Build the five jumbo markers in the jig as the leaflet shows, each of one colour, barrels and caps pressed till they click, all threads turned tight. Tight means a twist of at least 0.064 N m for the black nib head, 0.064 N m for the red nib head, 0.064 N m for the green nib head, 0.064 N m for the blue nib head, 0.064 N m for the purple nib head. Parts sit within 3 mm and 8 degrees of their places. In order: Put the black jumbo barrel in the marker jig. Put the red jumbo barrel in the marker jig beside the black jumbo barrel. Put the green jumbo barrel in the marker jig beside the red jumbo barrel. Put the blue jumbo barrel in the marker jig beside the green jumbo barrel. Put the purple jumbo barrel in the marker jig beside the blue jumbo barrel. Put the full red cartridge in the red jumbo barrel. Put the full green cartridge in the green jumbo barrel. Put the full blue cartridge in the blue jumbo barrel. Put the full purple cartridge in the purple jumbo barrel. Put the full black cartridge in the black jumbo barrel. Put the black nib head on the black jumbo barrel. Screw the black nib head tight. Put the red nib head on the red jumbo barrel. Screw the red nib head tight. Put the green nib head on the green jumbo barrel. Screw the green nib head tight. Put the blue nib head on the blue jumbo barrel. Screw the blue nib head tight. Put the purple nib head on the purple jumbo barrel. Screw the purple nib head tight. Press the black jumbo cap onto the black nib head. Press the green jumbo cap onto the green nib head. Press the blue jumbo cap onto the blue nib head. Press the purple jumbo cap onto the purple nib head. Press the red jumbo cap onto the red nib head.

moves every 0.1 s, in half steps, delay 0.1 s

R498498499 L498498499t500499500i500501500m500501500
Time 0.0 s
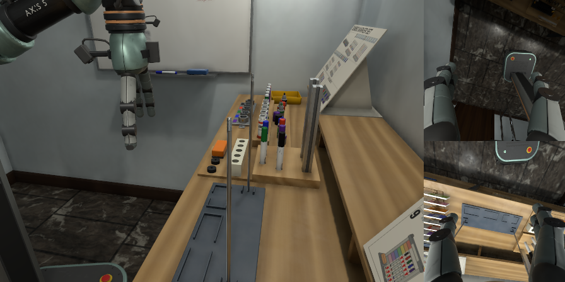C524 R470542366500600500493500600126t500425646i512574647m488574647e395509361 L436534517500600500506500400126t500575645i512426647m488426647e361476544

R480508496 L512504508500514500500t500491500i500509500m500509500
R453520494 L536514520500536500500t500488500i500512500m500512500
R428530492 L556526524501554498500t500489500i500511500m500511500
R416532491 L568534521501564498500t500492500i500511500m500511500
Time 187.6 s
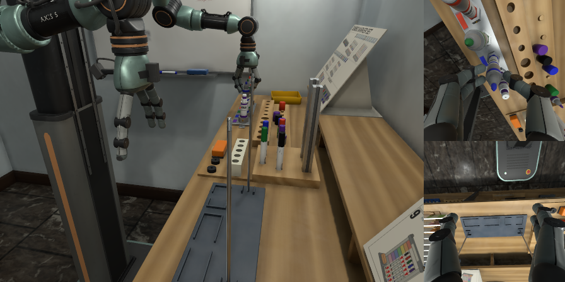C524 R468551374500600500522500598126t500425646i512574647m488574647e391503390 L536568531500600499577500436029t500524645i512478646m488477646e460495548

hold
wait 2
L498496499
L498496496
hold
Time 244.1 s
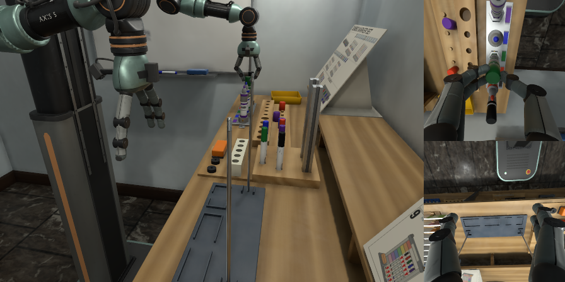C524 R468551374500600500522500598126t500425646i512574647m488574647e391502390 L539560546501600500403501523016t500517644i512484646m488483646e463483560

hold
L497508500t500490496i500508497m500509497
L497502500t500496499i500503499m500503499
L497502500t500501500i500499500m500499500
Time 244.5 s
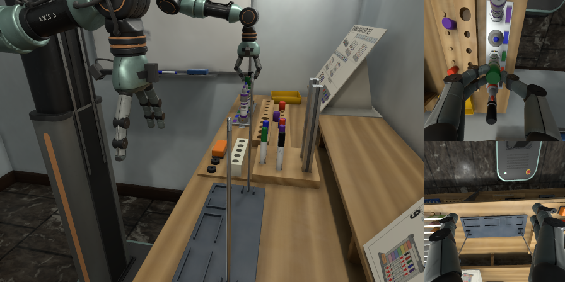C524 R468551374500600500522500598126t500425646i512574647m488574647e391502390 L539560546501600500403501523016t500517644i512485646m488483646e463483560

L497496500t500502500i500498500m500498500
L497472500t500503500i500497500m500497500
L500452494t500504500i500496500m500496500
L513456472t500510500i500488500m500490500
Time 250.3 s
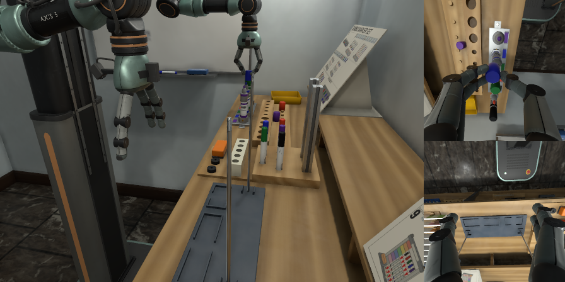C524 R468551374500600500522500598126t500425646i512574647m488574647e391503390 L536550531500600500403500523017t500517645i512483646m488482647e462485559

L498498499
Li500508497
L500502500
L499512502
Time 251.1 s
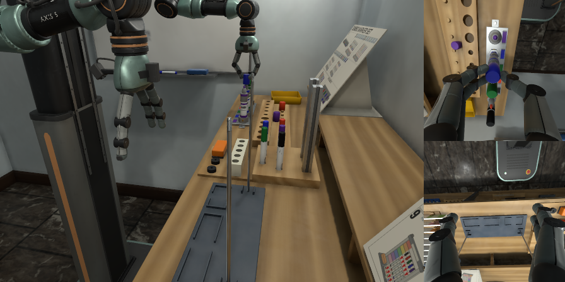C524 R468551374500600500522500598126t500425646i512574647m488574647e391503390 L535555532500600500403500523018t500517645i512483646m488482647e460487557

L497526497
L497522497
L497518500t500488496
L496518502t500487496i500508498m500511497
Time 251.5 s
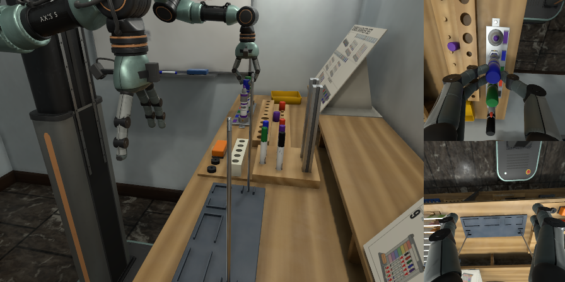C524 R468551374500600500522500598126t500425646i512574647m488574647e391502390 L535560532501600500403501523017t500517645i512483646m488483646e460490554

Lt500485495i500509497m500512496
Lt500485494i500511497
hold
Lt500488496i500508498m500509497
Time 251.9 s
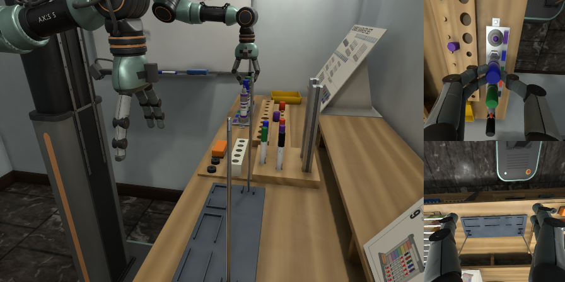C524 R468551374500600500522500598126t500425646i512574647m488574647e391502390 L535560532501600500403501523017t500517645i512483646m488483646e460490553

L496508502t500496499i500503499m500503499
L496504502t500501500i500499500m500499500
L499502502t500502500i500498500m500498500
L499496502t500503500i500497500m500497500
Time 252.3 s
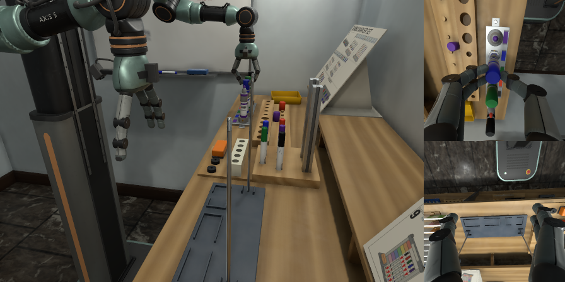C524 R468551374500600500522500598126t500425646i512574647m488574647e391503390 L535560532501600500403501523019t500518645i512482646m488482646e459490554

L497472500t500504500i500496500m500496500
L500448497t500511500i500490500m500491500
L515442489
L537456478t500507500
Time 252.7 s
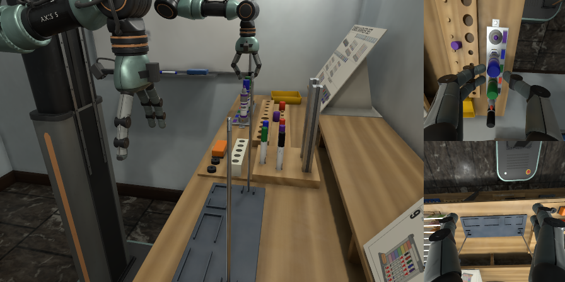C524 R468551374500600500522500598126t500425646i512574647m488574647e391503390 L536554532500600500403500523033t500526645i512476646m488476646e460487557

L556494468m500497500
L569532462
L572556459
L568564460
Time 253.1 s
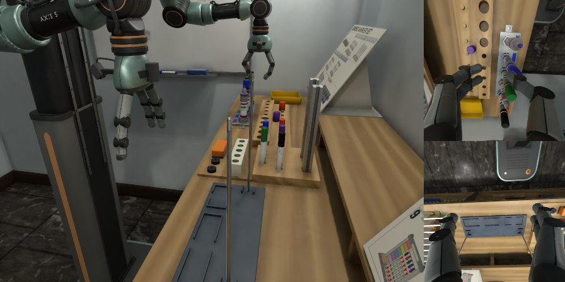C524 R468551374500600500522500598126t500425646i512574647m488574647e391503390 L548555525500600499403500523042t500530645i512471646m488471646e469495545

L557570467
L548576475
L537574484
L526568491
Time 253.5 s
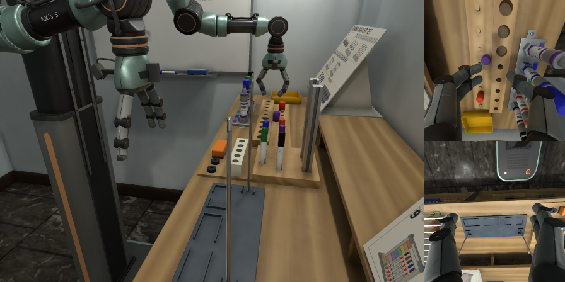C524 R468551374500600500522500598126t500425646i512574647m488574647e391502390 L561571519499600499403499523042t500530645i512471646m488471646e481501527

L518554494
L511540496
L504522498
hold
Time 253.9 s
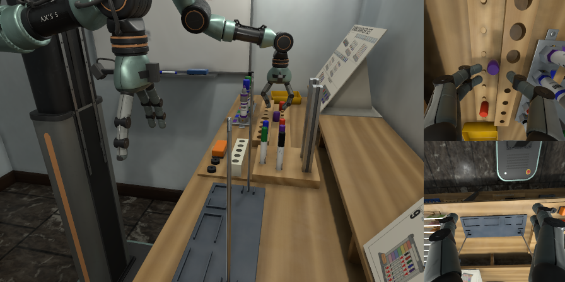C524 R468551374500600500522500598126t500425646i512574647m488574647e391502390 L565582518500600500403500523042t500530645i512471646m488471646e488500519

hold
L497498500
hold
L500508500t500496500i500504500m500504500
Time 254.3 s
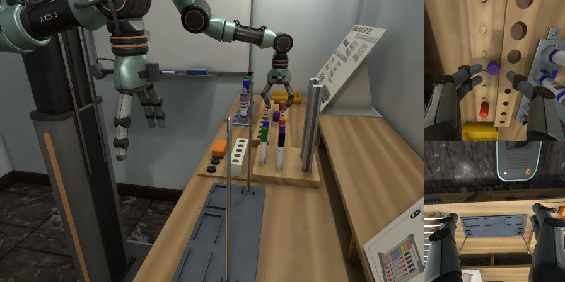C524 R468551374500600500522500598126t500425646i512574647m488574647e391502390 L565582518500600500403500523042t500530645i512471646m488471646e488500519

L499528502
L499536502t500496500m500504500
L500526500t500496500i500504500m500504500
L498514499t500496500m500504500
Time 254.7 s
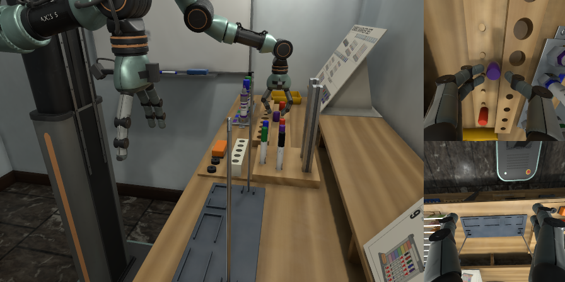C524 R468551374500600500522500598126t500425646i512574647m488574647e391502390 L565588518500600500403500523034t500526645i512475646m488475646e491499517

Lt500496500i500504500m500504500
Lt500496500m500504500
Lt500496500i500503500m500504500
Lt500496500i500503500m500504500
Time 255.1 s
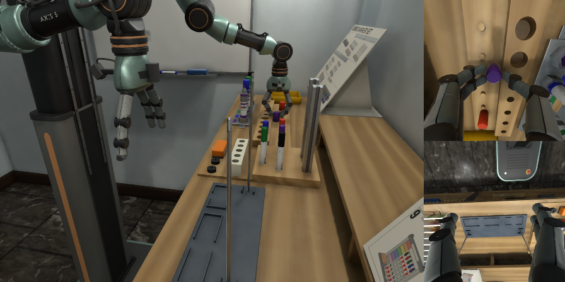C524 R468551374500600500522500598126t500425646i512574647m488574647e391502390 L565589518500600500403500523025t500521645i512479646m488480646e492499516

Lt500496500i500503500m500504500
Lt500501500i500503500m500501500
Lt500501500i500503501m500499500
Li500504501
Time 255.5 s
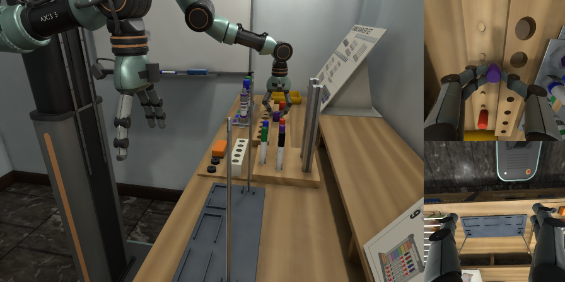C524 R468551374500600500522500598126t500425646i512574647m488574647e391502390 L565589518500600500403500523021t500520645i512481646m488482647e492499516

Li500504500
Lt500497499i500501499m500503499
Lt500493498i500503498m500505499
Lm500506498
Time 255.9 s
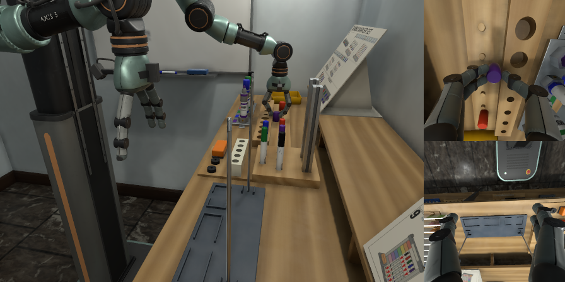C524 R468551374500600500522500598126t500425646i512574647m488574647e391502390 L565589518500600500403500523021t500520645i512483647m488482646e492499516

Lt500493498i500505499
Lt500492497i500506498m500506498
Lt500491497i500507498m500507498
L497486500
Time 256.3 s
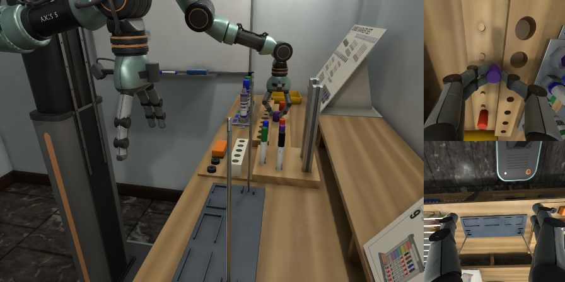C524 R468551374500600500522500598126t500425646i512574647m488574647e391502390 L565589518500600500403500523018t500518645i512483646m488483646e492499516

L497458500t500491497i500507498m500508498
L490434499
L469420497t500490496i500508497
L447414497t500489496i500509497m500510497
